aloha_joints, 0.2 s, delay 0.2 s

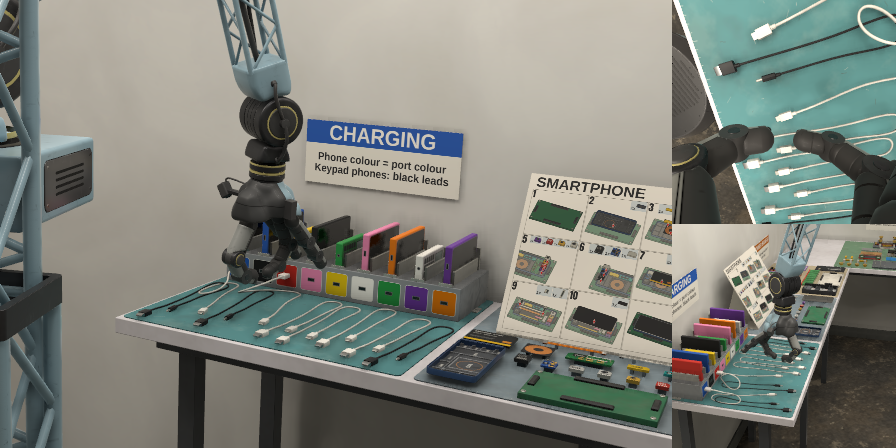R joints 24 46 -4 116 26 17 -20, 591 -253 81, 8 5 -100, 84 -53 4, 18, tips 0 -22 158, 30 125 157, 0 19 160, -30 125 157. Torso joints 644. Camera -938 -542 495, 97 10 -20, 12 -99 5
[0.420, 0.798, -0.076, 2.021, 0.461, 0.305, -0.349, 0.12, 0.000, -0.022, 0.158, 0.030, 0.125, 0.157, 0.000, 0.019, 0.160, -0.030, 0.125, 0.157, 0.644]

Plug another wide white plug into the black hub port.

[0.185, 0.862, -0.368, 1.959, 0.558, 0.551, 0.156, 0.12, 0.000, -0.023, 0.158, 0.030, 0.125, 0.157, 0.000, 0.019, 0.160, -0.030, 0.125, 0.157, 0.644]
